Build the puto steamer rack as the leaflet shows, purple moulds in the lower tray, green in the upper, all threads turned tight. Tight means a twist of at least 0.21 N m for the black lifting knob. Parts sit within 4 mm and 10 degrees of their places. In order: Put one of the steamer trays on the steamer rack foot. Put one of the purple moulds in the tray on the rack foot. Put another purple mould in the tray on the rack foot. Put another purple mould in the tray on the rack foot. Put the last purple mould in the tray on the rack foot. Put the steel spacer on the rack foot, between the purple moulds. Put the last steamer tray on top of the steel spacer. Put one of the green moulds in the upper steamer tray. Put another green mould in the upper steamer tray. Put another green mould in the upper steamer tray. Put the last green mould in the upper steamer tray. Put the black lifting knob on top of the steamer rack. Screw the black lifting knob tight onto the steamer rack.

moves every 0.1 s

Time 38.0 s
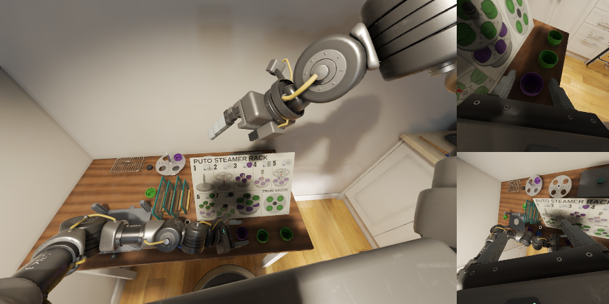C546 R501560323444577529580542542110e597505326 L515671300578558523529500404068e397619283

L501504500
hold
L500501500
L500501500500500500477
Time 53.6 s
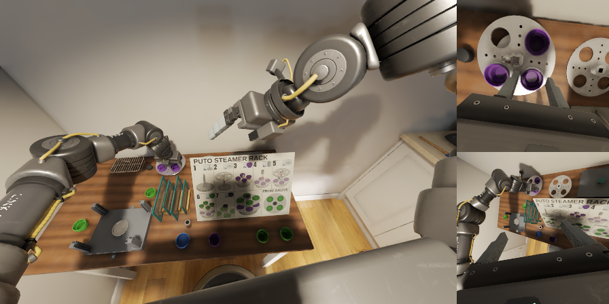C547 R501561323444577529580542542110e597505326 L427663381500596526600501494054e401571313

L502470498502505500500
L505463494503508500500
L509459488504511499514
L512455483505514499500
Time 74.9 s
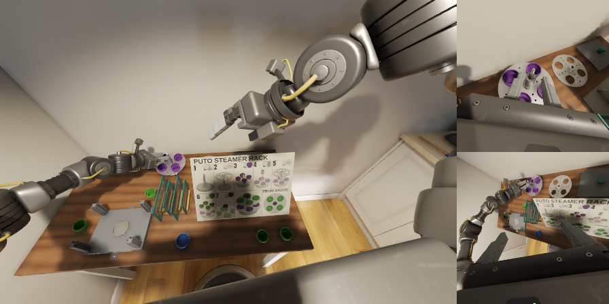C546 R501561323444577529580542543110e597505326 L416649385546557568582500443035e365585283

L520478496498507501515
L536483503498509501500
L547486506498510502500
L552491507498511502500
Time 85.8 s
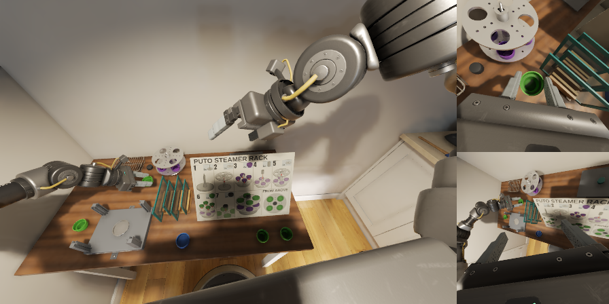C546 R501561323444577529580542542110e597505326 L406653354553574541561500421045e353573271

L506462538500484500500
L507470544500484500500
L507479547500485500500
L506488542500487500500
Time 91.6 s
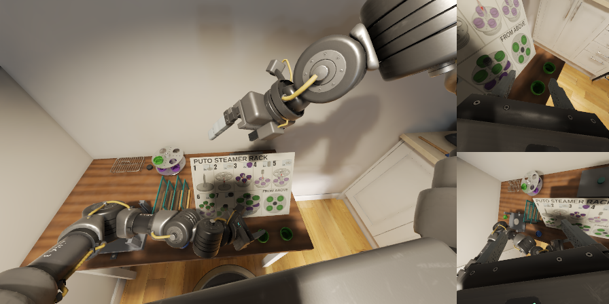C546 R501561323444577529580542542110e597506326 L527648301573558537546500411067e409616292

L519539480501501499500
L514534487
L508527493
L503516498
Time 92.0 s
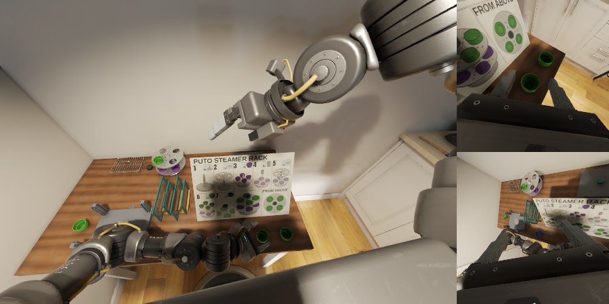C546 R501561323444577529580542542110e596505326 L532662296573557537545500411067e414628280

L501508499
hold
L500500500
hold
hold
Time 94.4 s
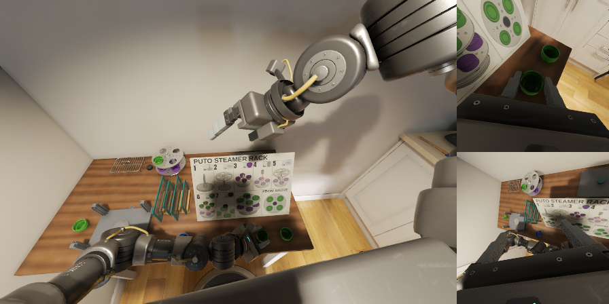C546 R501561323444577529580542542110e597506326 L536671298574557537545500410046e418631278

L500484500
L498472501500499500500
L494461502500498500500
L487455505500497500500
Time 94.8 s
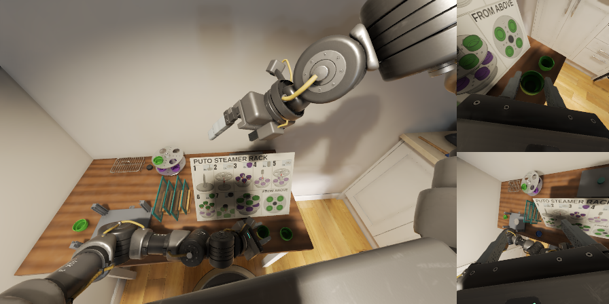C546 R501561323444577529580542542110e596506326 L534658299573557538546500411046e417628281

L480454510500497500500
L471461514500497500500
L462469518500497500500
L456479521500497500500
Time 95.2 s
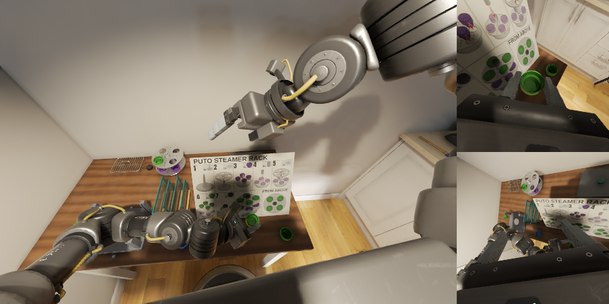C546 R501561323444577529580542542110e596506326 L520642305571557542551500414046e407618289

L453488524500497500500
L452495524500498500500e454471498
L452499524500498500500e454473492
L451500522500497500500
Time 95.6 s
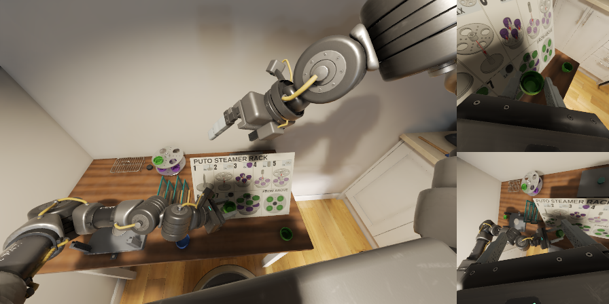C546 R501561323444577529580542542110e597506326 L500640315569557544554500416046e387606289

L450500519500497500500
L448500514500497500500
L447500511500497500500
L447500509500498500500
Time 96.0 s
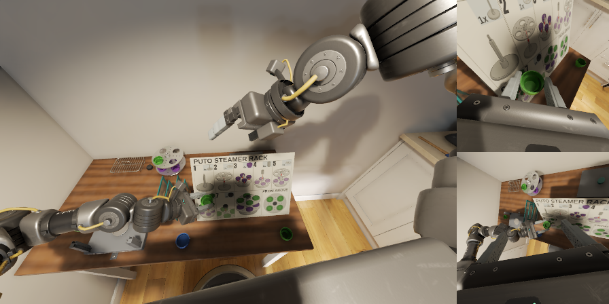C546 R501561323444577529580542543110e597506326 L477640321567557547557500418046e368597278

L448500508500498500500
L448500511500497500500e471476471
L451500516500497500500e476476476
L454500525500496500500
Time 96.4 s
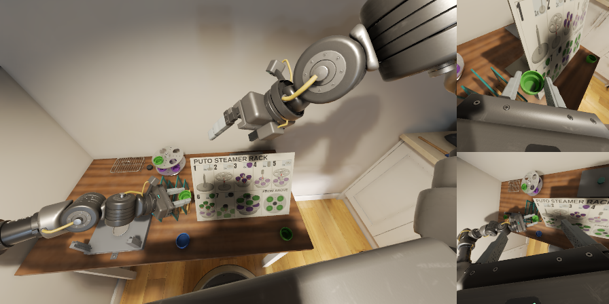C546 R501561323444577529580542543110e597506326 L455640327565557550561500420046e355587265

L460500533500496500500
L468500541500497501500
L475500548500497501500
L482500551500497500500
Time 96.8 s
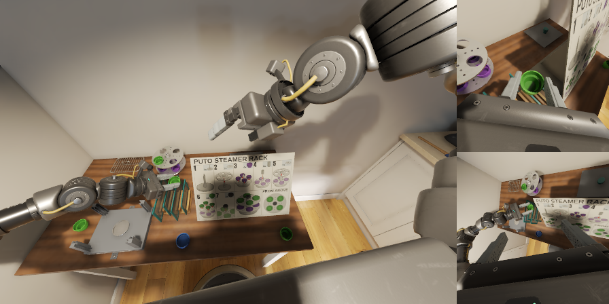C546 R501561323444577529580542542110e597506326 L442640345563557553564500423046e354583266

L485500551500497500500
L487499553500496500500e515497528
L487500552500496500500e517496530
L487500553500497500500
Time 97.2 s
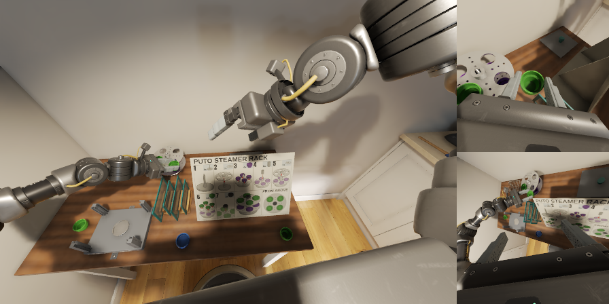C546 R501561323444577529580542542110e597505326 L436640368561557556568500426046e360581277

L487500552500497501500
L487500552500497501500
L487499551501497500500
L488499546501497500500
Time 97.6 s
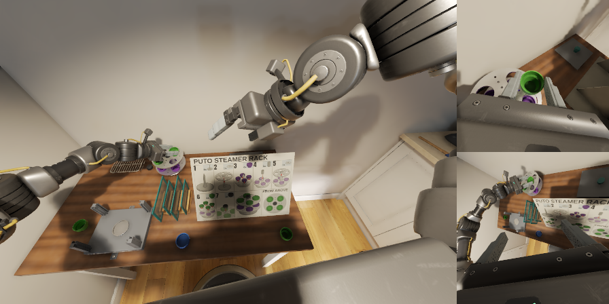C546 R501561323444577529580542542110e597505326 L430640390559557558570500429046e370581290

L490501539500497501500
L493506527500497501500
L496510515
L498510505
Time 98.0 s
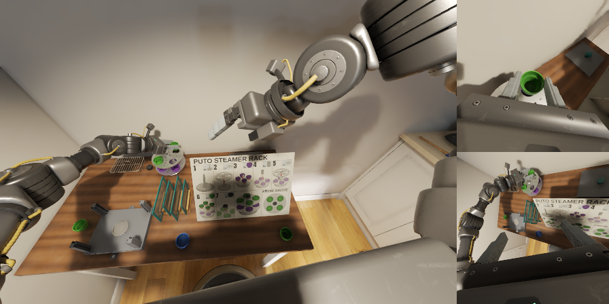C547 R501561323444577529580542542110e596505326 L428643400557557559572500431046e380581298

L499505501
L499502500
L500501500
hold
hold
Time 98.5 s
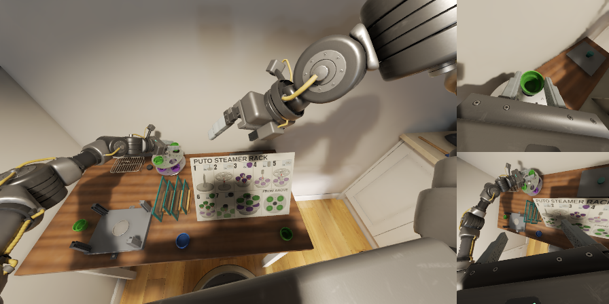C546 R501561323444577529580542542110e597505326 L428644400556557560572500431046e381582299

hold
hold
L500506499
L500512499
L501515499
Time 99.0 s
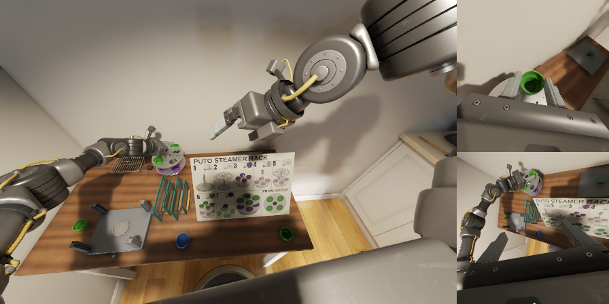C546 R501561323444577529580542542110e597505326 L428646400556557560572500431046e382583299

L501514500
L500510499
L500505500500500500508
hold
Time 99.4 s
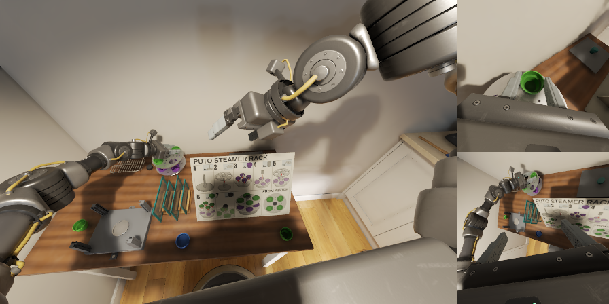C546 R501561323444577529580542542110e597505326 L428651400556557560572500431046e384586299

hold
hold
hold
hold
L500492499
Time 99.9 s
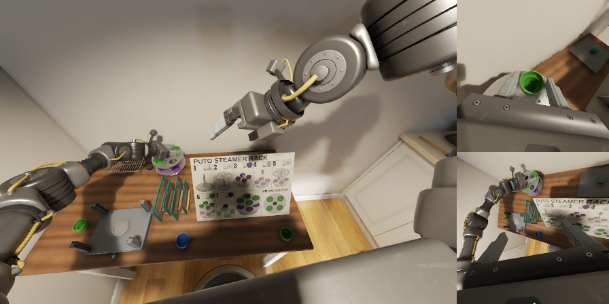C546 R501561323444577529580542542110e597505326 L428651400556557560572500431054e384586299

L500482499
L500468497500501500500
L502458493500503500500
L505455482500505500500
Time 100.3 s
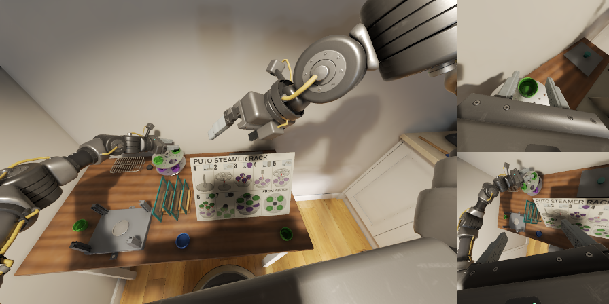C546 R501561323444577529580542542110e597505326 L428639398557557559571500430054e378579298

L508460469500505500514
L511473457500506500500
L513485449500506499500
L515494445499506499500
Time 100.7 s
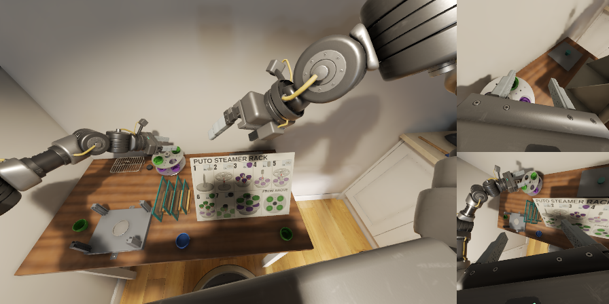C546 R501561323444577529580542543110e597506326 L432626382562557554566501425068e365573288

L515499444499506500500
L515501444500506500500
L515502443500506500500
L517500445500506499500
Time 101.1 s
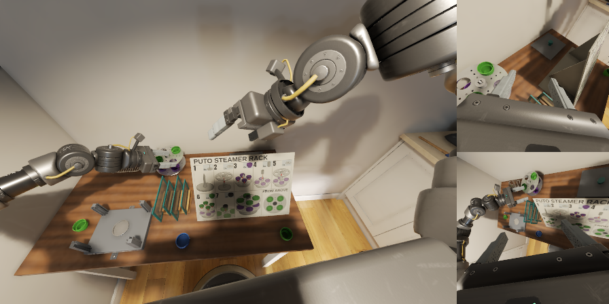C546 R501561323444577529580542542110e597506326 L439626358566557549559501420068e356574275

L521500447499506499500e488499480
L527501450499506500500e493499488
L533501453500506500500
L540500461500506500500
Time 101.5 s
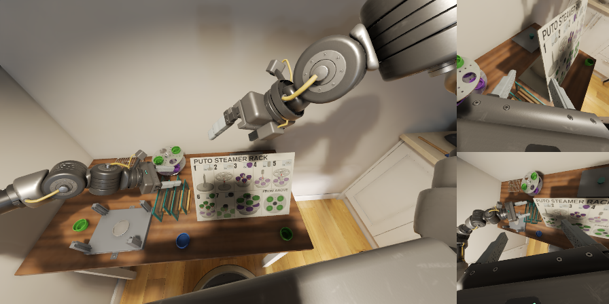C546 R501561323444577529580542542110e597506326 L450626336570557544553501415068e353575269

L546500468499506500500
L551500476499506500500
L554501483500506499500
L556501491500506499500e535512540
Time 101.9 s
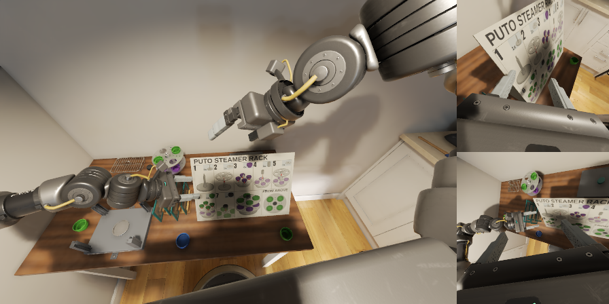C546 R501561323444577529580542542110e597506326 L471626326573557537545500411068e361581279

L557500496500506500500
L556499499500506500500
L556501498500505500500
L556503497500505500500
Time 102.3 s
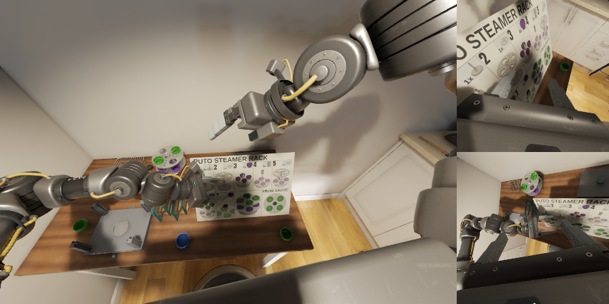C546 R501561323444577529580542542110e596505326 L495626324576557531538500407068e379585296

L555506494500506500500
L553510491500506500500
L552514488500505500500e549514517
L550518485500505500500
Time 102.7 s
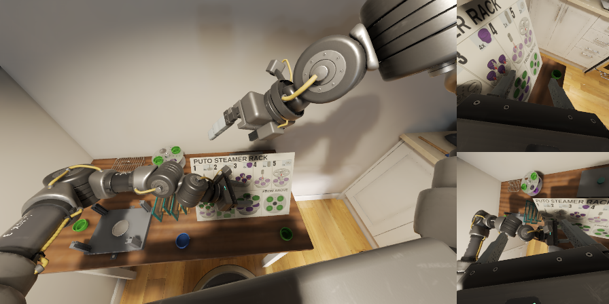C546 R501561323444577529580542542110e597505326 L519631321578557524530500404068e401591307

L547522483500505500500
L544526480500505500500
L542530477500505500500
L538532475501505500500
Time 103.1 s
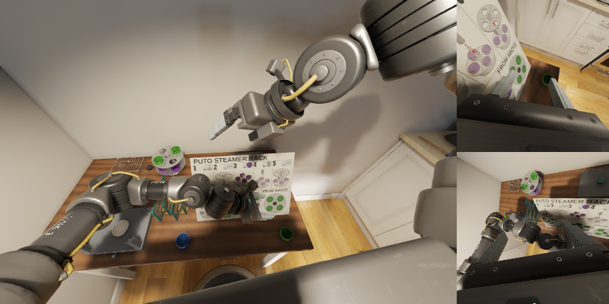C546 R501561323444577529580542542110e596505326 L539642313580557518522500402068e419601307

L535533473501506500500
L532533473500505500500
L529532476500505500500
L521528483500504500500
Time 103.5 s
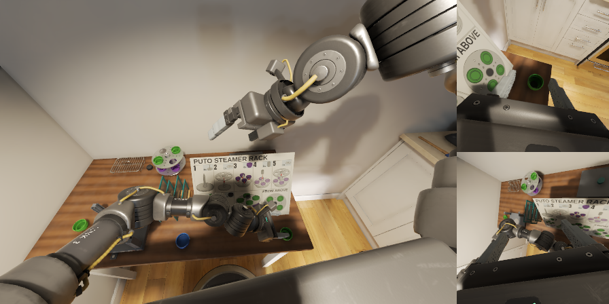C546 R501561323444577529580542542110e596505326 L553656302581557512514500401068e433612301

L512523489
L504514495500501499500
L500507499
L499503500
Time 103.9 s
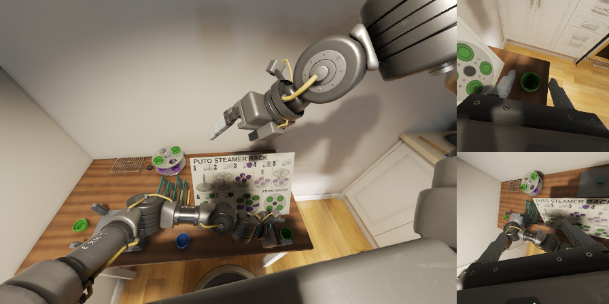C546 R501561323444577529580542542110e597505326 L557663299582557510512500401068e436615298

hold
hold
hold
L504506500
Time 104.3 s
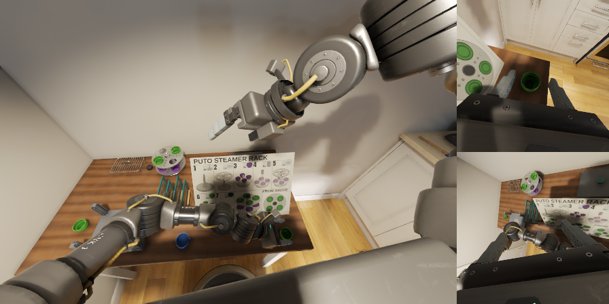C546 R501561323444577529580542542110e596505326 L557663299582557510512500401068e436616298

L509512501500500501500
L511517501
L509518501
L505514500
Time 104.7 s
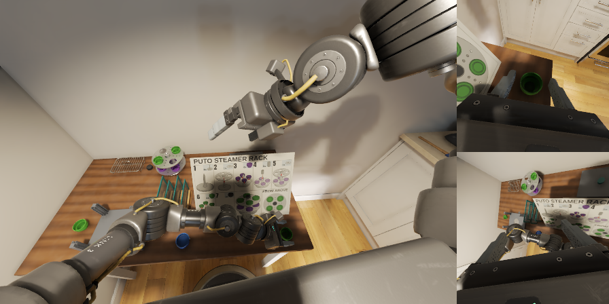C546 R501561323444577529580542542110e596505326 L560670300581558510512500401068e441618295

L502507500
hold
hold
L499500499500500500477
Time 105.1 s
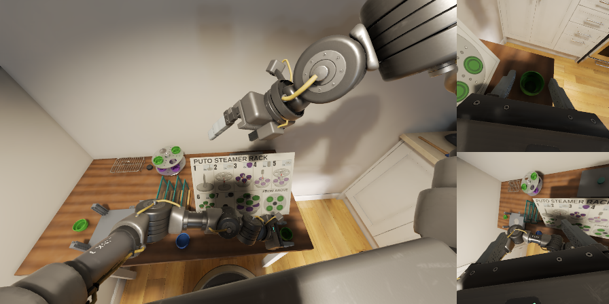C546 R501561323444577529580542542110e597505326 L561672300581557510512500401068e442618295

hold
L500500500
hold
hold
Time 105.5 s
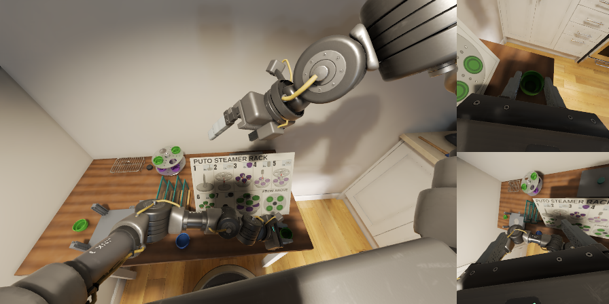C546 R501561323444577529580542542110e597505326 L561672300581557510512500401046e442618295

hold
L500499500
L499492500500499500500
L497484502
L488477508500498500500
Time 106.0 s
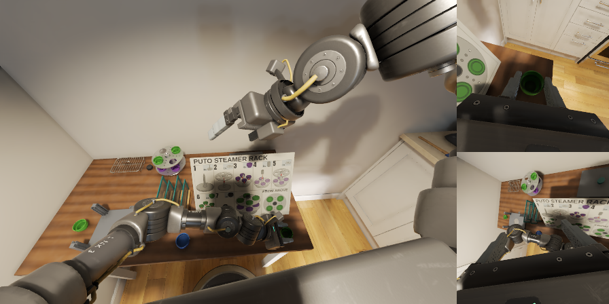C546 R501561323444577529580542542110e596505326 L560668300581557510513500401046e441617296

L477473514500497500500
L467471519500497500500
L461469522500497500500
L458470522500496500500
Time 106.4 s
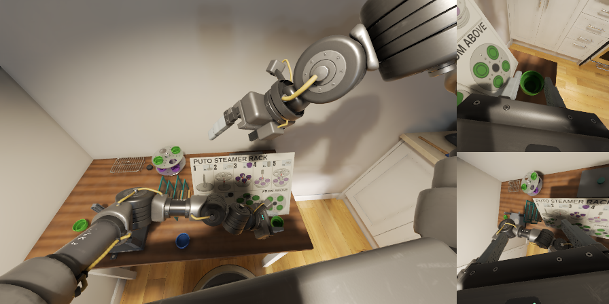C546 R501561323444577529580542542110e597506326 L547656307580558514517501401046e428610302

L456473519499496500500
L454476516499496500500
L451479513500496500500
L449482509500496500500
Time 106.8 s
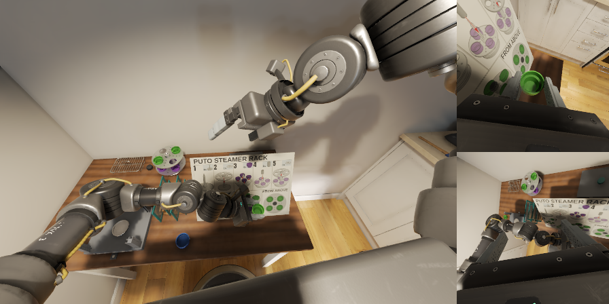C546 R501561323444577529580542542110e596506326 L527645314579558519523500403046e408602303

L447486506500496500500
L446489503500496500500e448484483
L445493500500496500500e449486477
L445496499500496500500e449488472
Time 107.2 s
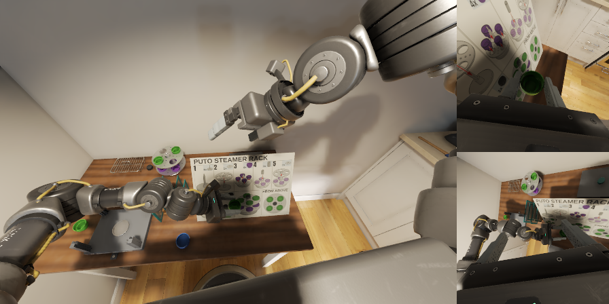C546 R501561323444577529580542543110e597506326 L504641316578558524530500404046e386596296

L445499498500496500500e451489467
L447500499500494500500e456489465
L450500502500492499500e461490463
L452501507500488500500e467492464
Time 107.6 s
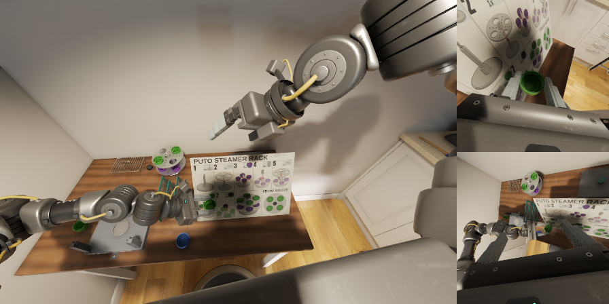C546 R501561323444577529580542543110e597506326 L481640316576558531538500408046e367591281

L453500512500483500500e472493465
L455500517500481500500
L457500522500481500500
L460501526500481500500
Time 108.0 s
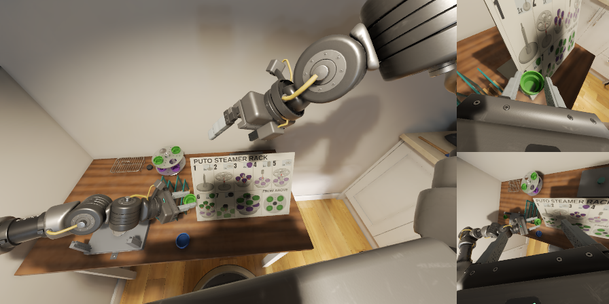C546 R501561323444577529580542543110e597506326 L461640323565558550561500421046e357588267

L463501529500480500500
L468500532500480500500
L473500534500481500500
L478500538500481501500
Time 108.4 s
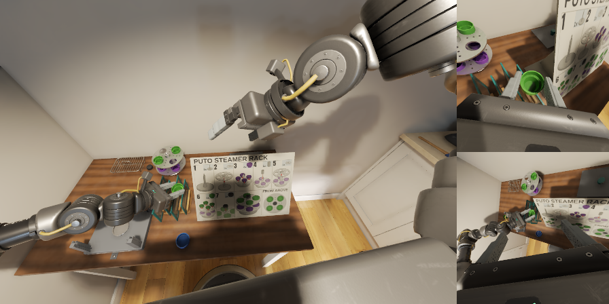C546 R501561323444577529580542542110e597505326 L447640336548558566581500441046e355587264

L481499540500480500500e510502517
L482499542500480500500e512502520
L482500542500481501500e514503522
L482500542501481501500e517504524
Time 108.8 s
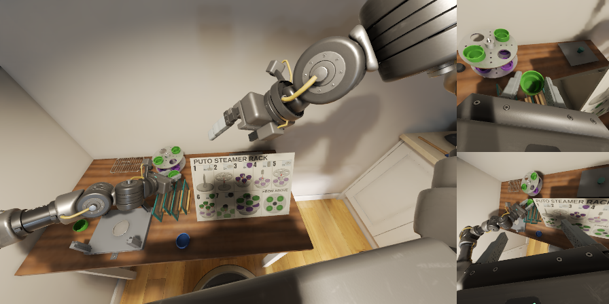C546 R501561323444577529580542542110e597506326 L438640354527558577594500467046e360589272

L482500542501481500500
L483500542500481500500
L483499541500481500500
L485499537500483500500
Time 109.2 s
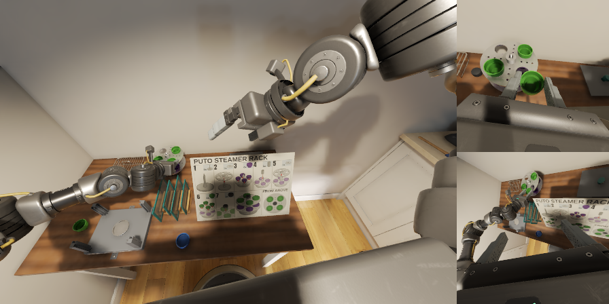C546 R501561323444577529580542542110e597505326 L431640372505558582600500494046e368590282

L487501530500486501500
L491505520500490501500
L495509511500493500500
L498509504500496500500
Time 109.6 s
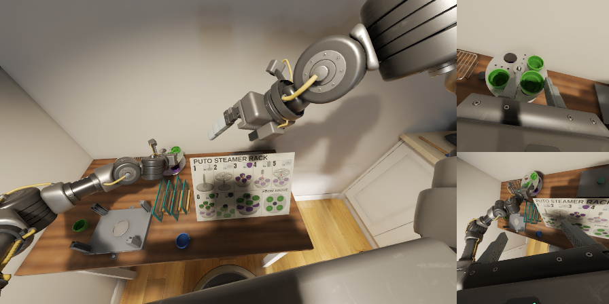C547 R501561323444577529580542542110e596505326 L426642382491558581599500511046e374592288

L499506500
hold
L500501500
hold
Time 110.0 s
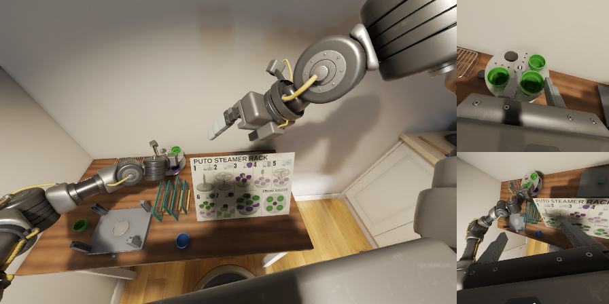C546 R501561323444577529580542542110e597505326 L426644382490558581599500512046e375593288

hold
hold
L500505500
L500511501
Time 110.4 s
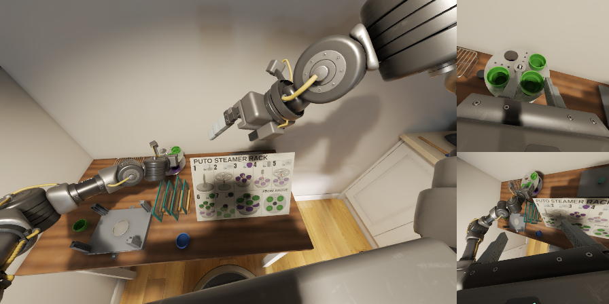C546 R501561323444577529580542542110e597505326 L426646382490558581599500512046e375593288

L500515501
L500515500
L500510499
L500505499500500500509
